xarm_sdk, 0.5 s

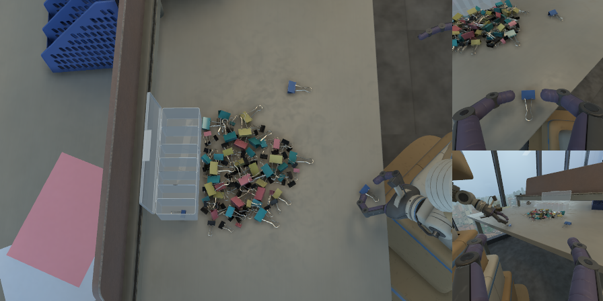R 273 -115 115, 8 99 -7, 99 -9 -12, 126, tips 0 -74 146, 0 74 147. L 182 252 33, 77 7 -64, 9 -100 0, 36, tips 0 27 130, 0 -26 131. Camera 16 736 1553, 30 -19 -94, -69 -72 -7
right.set_servo_cartesian([273.1, -114.9, 115.1, -119.1, -81.8, 24.0])
right.set_gripper_position(850)
right.move_thumb(0.0, -74.4, 146.1)
right.move_index(0.0, 73.6, 146.7)
left.set_servo_cartesian([182.2, 252.5, 32.9, 180.0, -50.2, 5.3])
left.set_gripper_position(242)
left.move_thumb(0.0, 26.6, 130.2)
left.move_index(0.0, -25.9, 131.0)

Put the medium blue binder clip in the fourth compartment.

right.set_servo_cartesian([273.3, -114.8, 114.9, -119.6, -81.7, 24.5])
left.set_servo_cartesian([197.7, 254.4, 3.4, 180.4, -49.8, 5.0])
left.set_gripper_position(243)
left.move_thumb(0.0, 26.7, 130.2)
left.move_index(0.0, -26.0, 130.9)
